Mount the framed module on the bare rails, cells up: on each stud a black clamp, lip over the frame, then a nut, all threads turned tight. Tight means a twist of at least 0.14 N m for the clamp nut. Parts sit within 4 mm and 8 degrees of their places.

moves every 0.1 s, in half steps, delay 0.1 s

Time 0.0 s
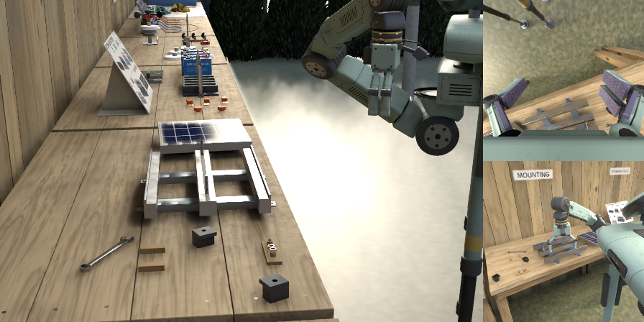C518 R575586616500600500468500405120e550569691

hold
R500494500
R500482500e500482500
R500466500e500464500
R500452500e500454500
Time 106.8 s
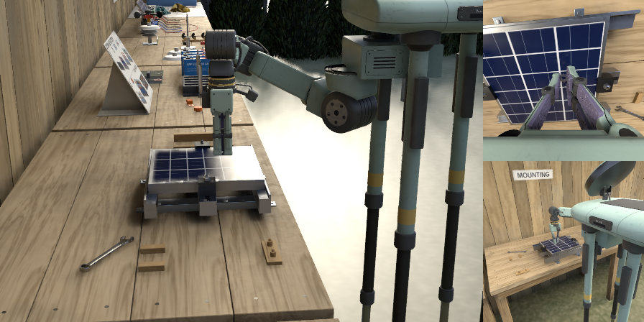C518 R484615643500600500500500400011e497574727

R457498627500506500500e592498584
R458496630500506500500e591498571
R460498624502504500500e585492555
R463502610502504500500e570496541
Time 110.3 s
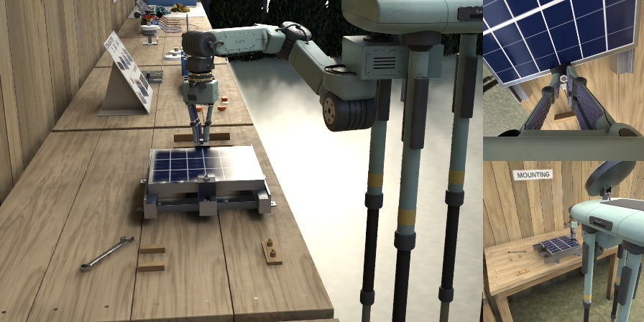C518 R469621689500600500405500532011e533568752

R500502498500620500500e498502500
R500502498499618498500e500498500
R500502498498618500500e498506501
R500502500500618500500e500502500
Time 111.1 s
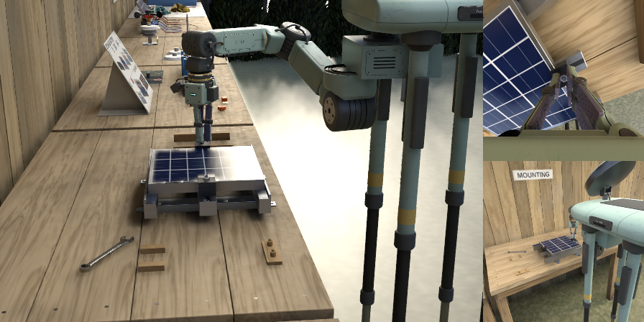C518 R469621689500600500548500588011e533568752

R500502500498618500500e502496499
R500502500498620500500e500504502
R500502500498612500500e500502500
R500502500498568500500
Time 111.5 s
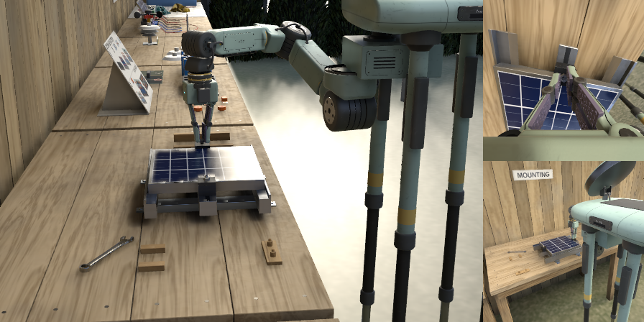C518 R469621689500600500598500519011e533567752

R500502500500526500500
hold
hold
R500502500500500500510
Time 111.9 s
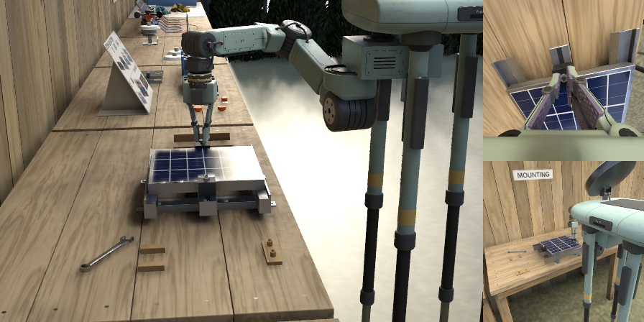C518 R469621689500600500599500488011e533566752

R500502500500500500508
hold
hold
hold
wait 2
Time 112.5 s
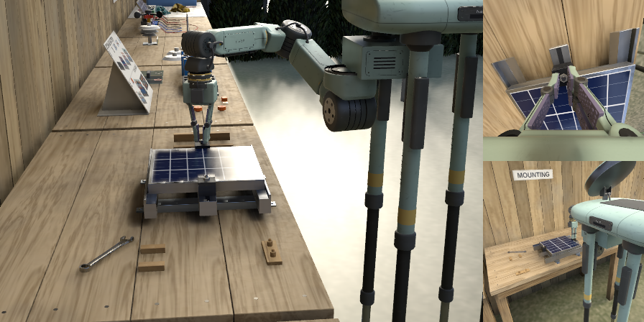C518 R469621689500600500599500487016e533566752

hold
R500500500500490500500
R500500500500450500500
R500500498500408500500
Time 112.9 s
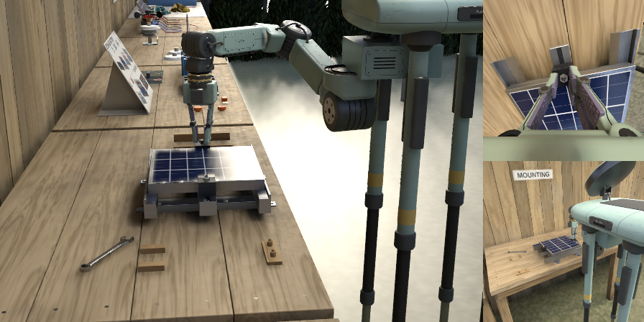C518 R469621689500600500600500490019e533567752

R500500498500386500500e479552511
R500500500500380500500
R500500500500382500500e493518502
R500502500500382500500e498510501
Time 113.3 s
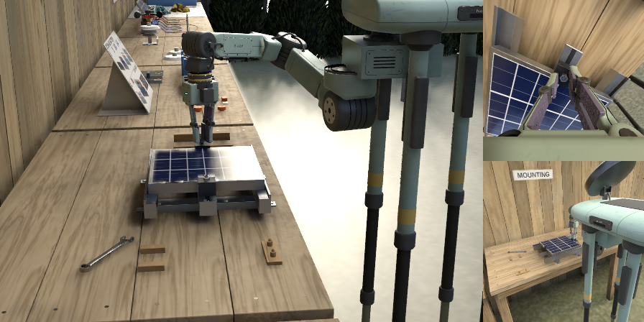C518 R469621689500600500579500562019e530576754

R500500500500382500500e502498500
R500500500500384500500e498502500
R502500500500384500500e502494499
R502500499500384500500e498502500
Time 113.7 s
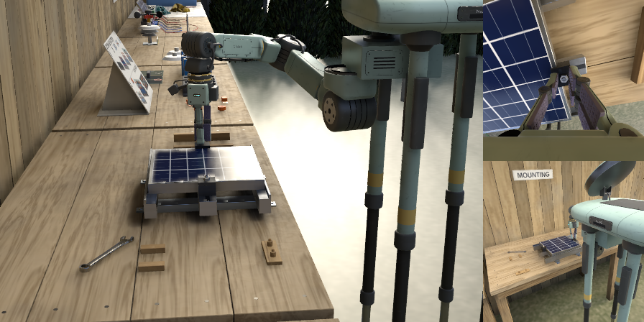C518 R469621689500600500503500600019e529577754

R502500500500382500500e502496500
R500500500500380500500e500506502
R500500502500382500500e504496501
R500500500500384500500e500504502
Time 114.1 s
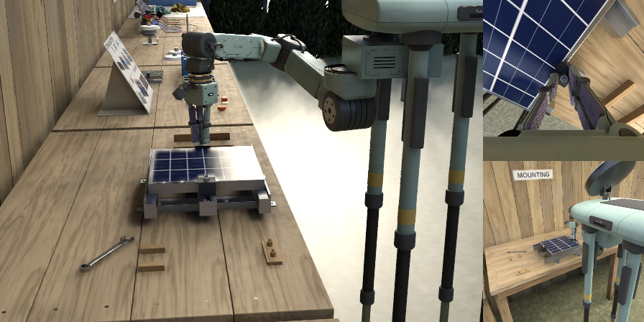C518 R469621689500600500425500567019e529577754

R500500502500382500500e502496500
R500500500500380500500e500506502
R500500502500380500500e502496499
R500500500500382500500e501504502
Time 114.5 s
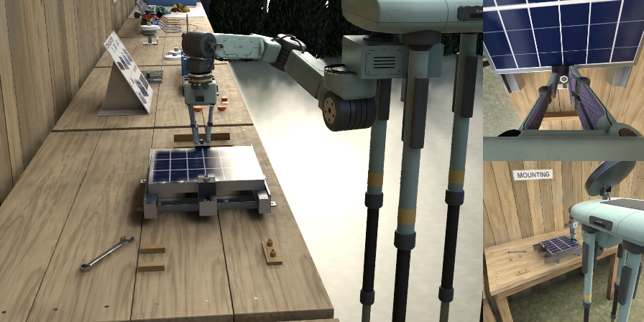C518 R469621689500600500401500486019e529577754

R500500502500382500500e502498500
R500500500500382500500e498506501
R500500500500384500500e500496498
R498500500500380500500e496504499
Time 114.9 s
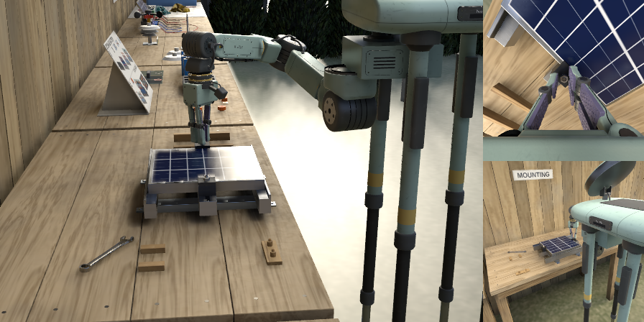C518 R469621689500600500446500416019e530577754

R498500500500380500500e500494498
R498500500500390500481e498500500
R500500500500432500500
R500500500
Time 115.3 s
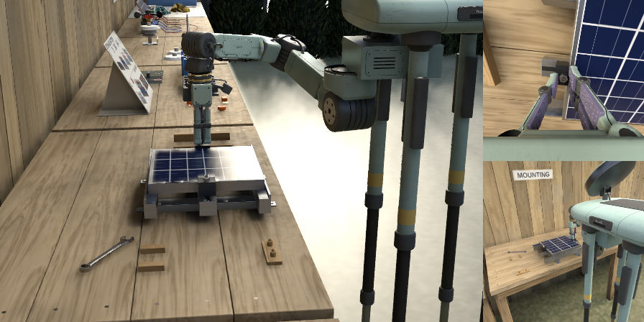C518 R469621689500600500528500404018e529577754

R500500500500496500500
hold
hold
hold
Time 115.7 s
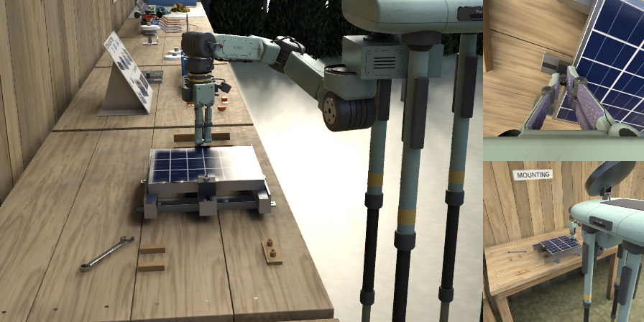C518 R469621689500600500539500408012e529578754

hold
R500500500500508500500
R500500500500548500500
R500500500500592500500
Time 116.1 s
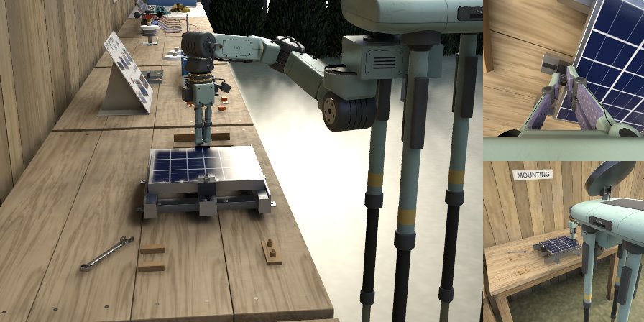C518 R469621689500600500537500407011e529578754

R502500500500616500500
R502500500500618500500e521448489
R500500498500616500500e512468493
R500500498500620500500e505484495
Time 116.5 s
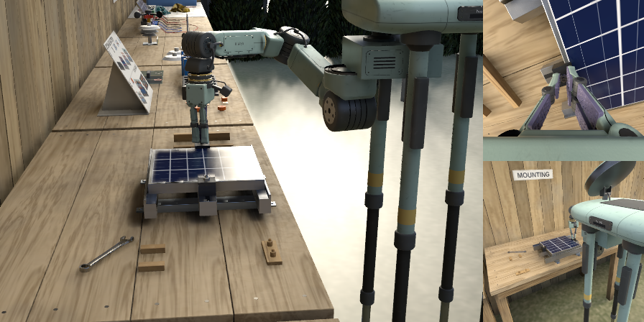C518 R469621689500600500464500407011e533569753

R500500498500618500500e498504501
R500500498500618500500e498504501
R500500498500618500500e498502500
R500500498500620500500e500496498
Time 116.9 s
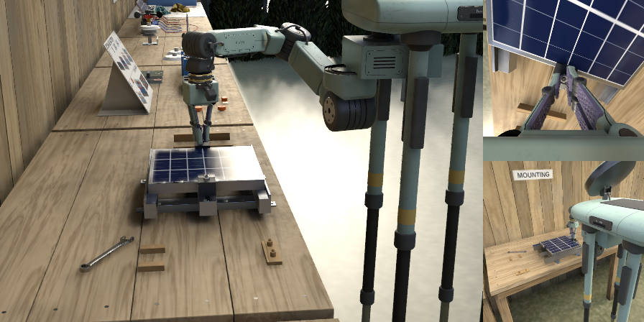C518 R469621689500600500405500468011e533568752

R500500498500620498500e500494498
R500500498500618498500e498502501
R500500498500618500500e498500500
R500500498500618500500e498506501
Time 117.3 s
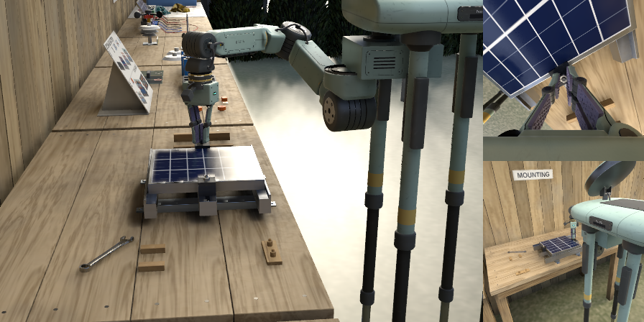C518 R469621689500600500415500552011e533568752

R500500500498620500500e500502500
R500500500498618500500e500506502
R500500500500620500500e500494498
R500500500500620500500e499498498
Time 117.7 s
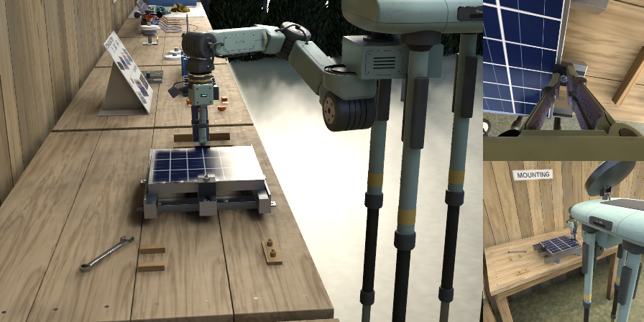C518 R469621689500600500484500599011e533568752

R500500500500622500500e500500500
R500500500500618500500e498500500
R500500500500616500500e498504501
R500500500498618500500e500498498
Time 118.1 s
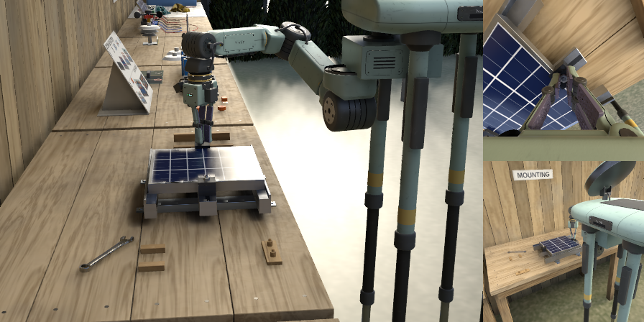C518 R469621689500600500566500575011e533567752

R500500500498618500500e500506502
R500500500500610500500e502496499
R500500500500568500500
R500500500500526500500
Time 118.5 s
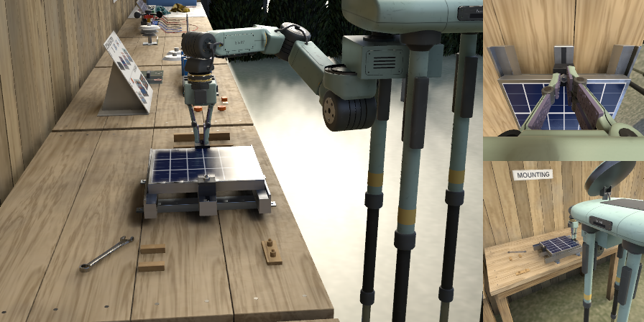C518 R469621689500600500600500500011e533567752

hold
hold
R500500500498500500510
R500500500498500500508
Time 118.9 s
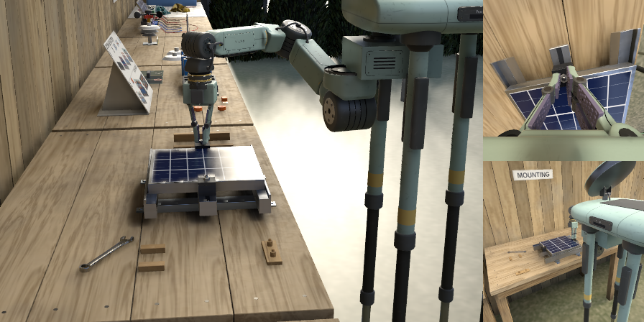C518 R469621689500600500599500488011e533566752

hold
hold
R500500500500492500500
R500500500502452500500
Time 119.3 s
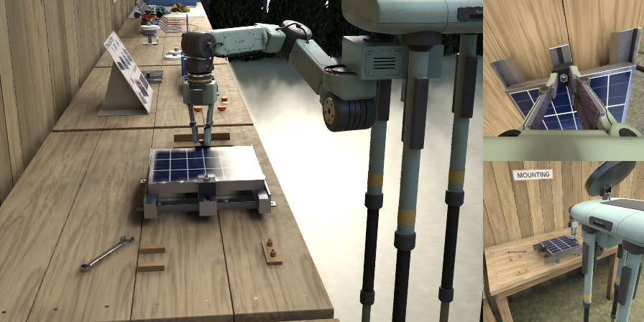C518 R469621689500600499599500488019e534567752

R500500498500408500500
R500500498500386500500
R500500500500380500500e479552509
R500500500500382500500e487526503
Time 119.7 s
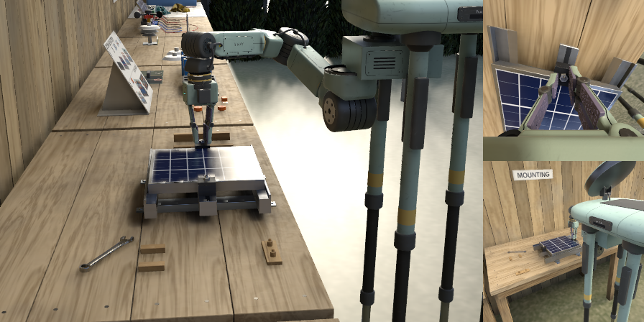C518 R469621689500600500591500542019e531573753

R500502500500384500500e496510501
R502500500500384500500e502496500
R502500499500382500500e500504502
R500500500500382502500e502494499
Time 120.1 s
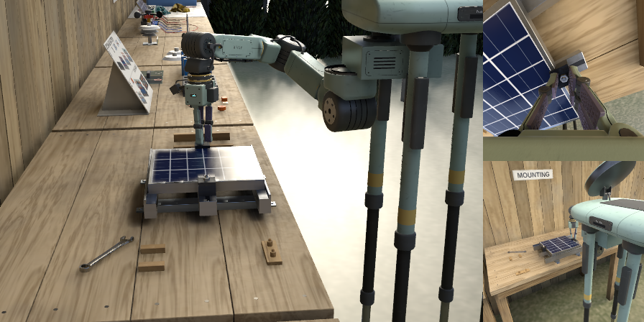C518 R469621689500600500526500597019e529577754

R500500500500382500500e500506502
R501500502500380500500e502494499
R500500500500382500500e500500500
R500500500500382500500e502498500
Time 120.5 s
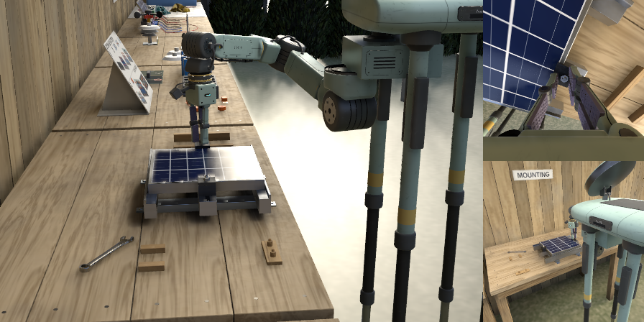C518 R469621689500600500442500581019e529577754

R500500500498382500500e500506502
R500500502500384500500e502498500
R500500502500382500500e500504502
R500500500500380500500e502496500
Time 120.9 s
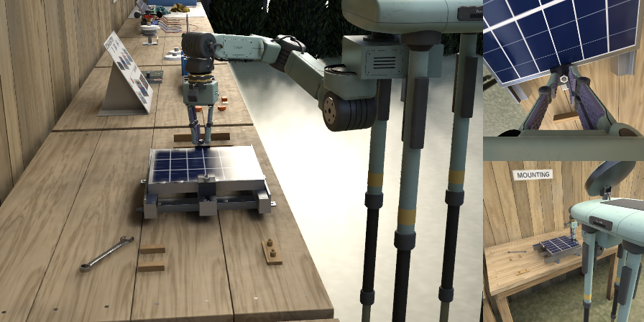C518 R469621689500600500400500509019e530577754

R500500500500380500500e500506502
R500500500500382500500e502498500
R500500500500380500500e500506502
R500500502500382500500e502496500
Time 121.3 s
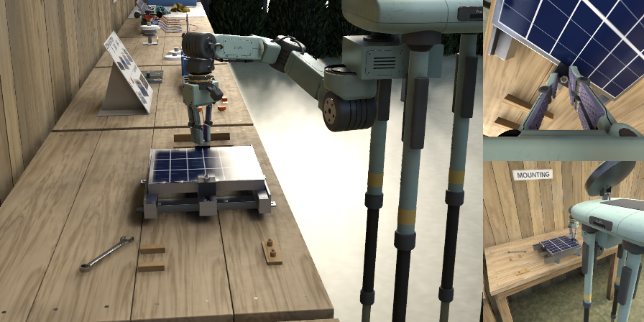C518 R469621689500600500430500429019e529577754

R498500500500380500500e500504502
R498500500500384500500e500494498
R500500500500392500481e502498500
R500500500500432500500
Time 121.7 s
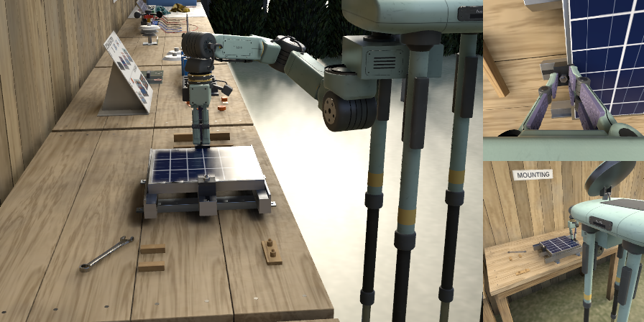C518 R469621689500600500510500400019e529577754

R500500500500472500500
hold
hold
hold
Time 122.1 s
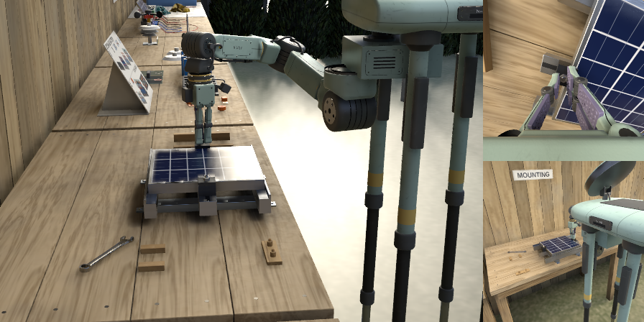C518 R469621689500600500540500408012e529578754

hold
hold
R500500500500508500500
R500500500500548500500
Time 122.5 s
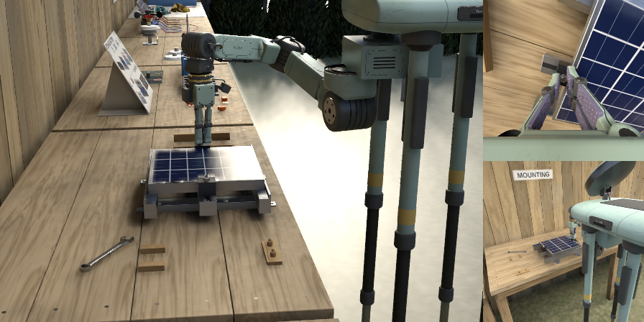C518 R469621689500600500539500408011e529578754

R500500500500592500500e517462496
R500500500500614500500
R500500500500618500500
R500500500500620500500e509478496
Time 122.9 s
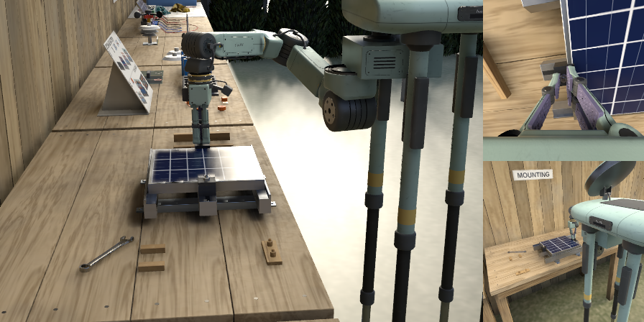C518 R469621689500600500485500401011e532571753

R500500498500618500500e504492499
R500500498500618500500e500500500
R500500498500618500500e498506501
R500500498500620500500e500500500
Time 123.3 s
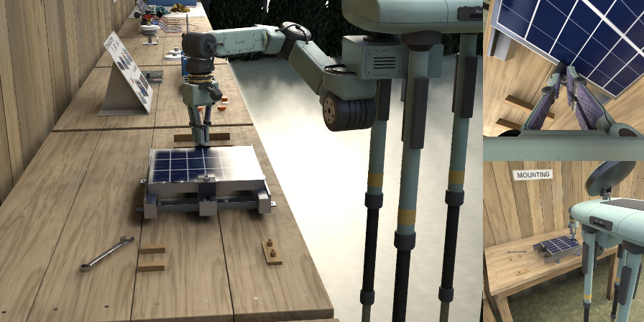C518 R469622689500600500415500448011e533568752

R500500498500618500500e502498500
R500500498500620498500e500492498
R500500498500620498500e496504501
R500500498500620500500e498500500
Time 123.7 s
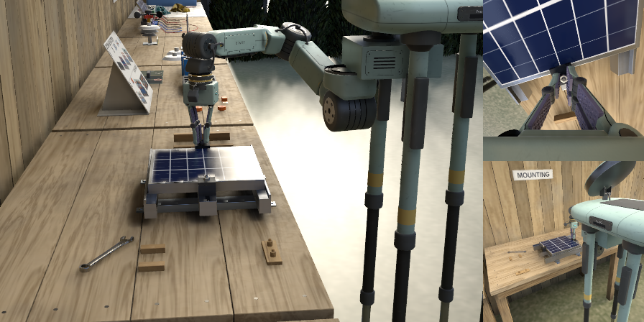C518 R469622689500600500405500532011e533567752

R500500500498618500500e498504500
R500500500498618500500e498504500
R500500500500616500500e498502500
R500500500500618500500e499498498
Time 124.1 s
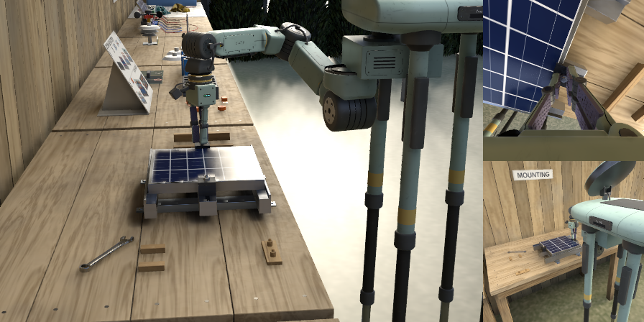C518 R469622689500600500464500593011e533568752

R500500500500620500500e500496498
R500500500500620500500e498502500
R500500500498620500500e502500500
R500500500498620500500e498506501
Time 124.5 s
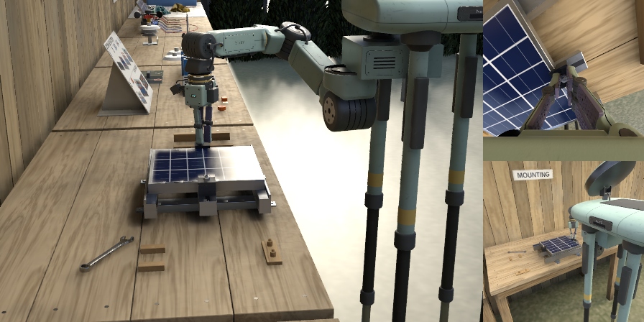C518 R469622689500600500548500588011e533568752

R500500500500620500500e502494499
R500500500500618500500e500500500
R500500500500610500500e503492497
R500500500500570500500
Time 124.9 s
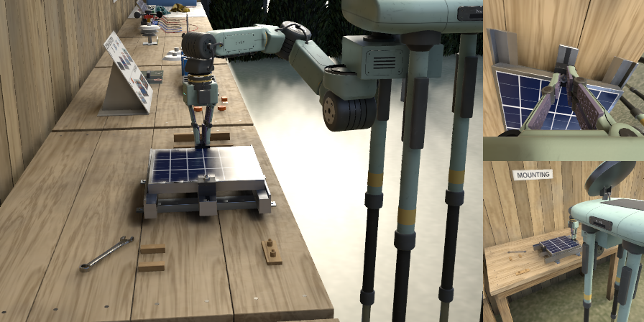C518 R469622689500600500598500519011e533568752

R500500500500526500500
hold
hold
R500500500498500500510
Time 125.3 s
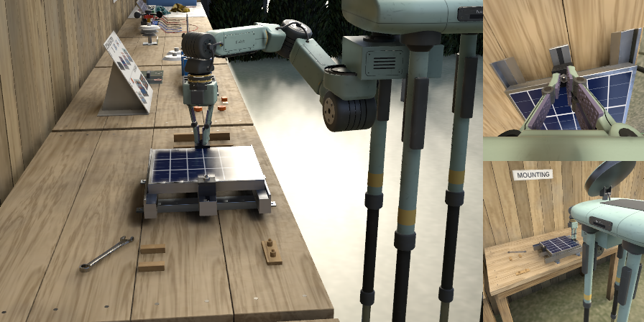C518 R469622689500600500599500488011e534566751

R500500500498500500508
hold
hold
R500500500500492500500
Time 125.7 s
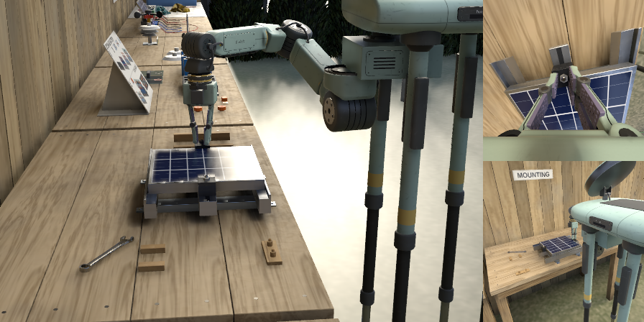C518 R469622689500600499599500488019e534566752

R500500500500452500500
R500500498502408500500
R500500498502388500500
R500500500500382500500e479552509
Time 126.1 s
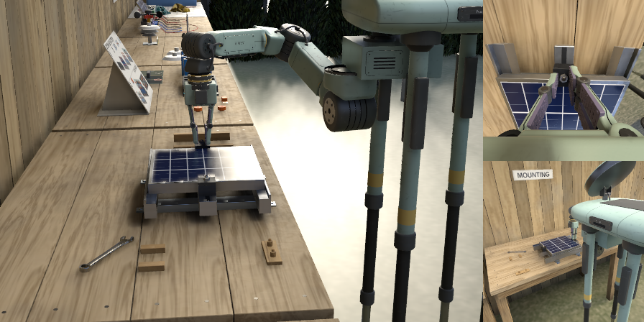C518 R469622689500600500597500523019e532570753

R500500500500380500500e486538507
R500500500500384500500e495514503
R502500500500384500500e500498500
R502500500500380500500e502498500
